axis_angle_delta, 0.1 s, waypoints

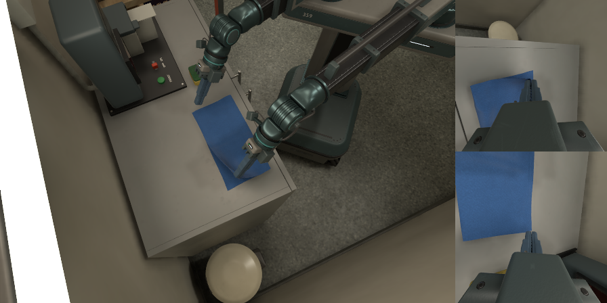R 573 -445 54, 51 -22 -83, 56 -65 52, 0. L 757 -239 59, 51 -29 -81, 58 -58 57, 2. Camera 969 -174 826, -32 -15 -94, -36 93 -2

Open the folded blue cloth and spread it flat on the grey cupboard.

right position: 0.4 -0.3 -0.6; rotation: 0.97 0.18 0.14 5.3; gripper: 1.0
left position: 0.0 -0.1 0.0; rotation: 0.54 0.84 -0.01 0.5; gripper: 0.0
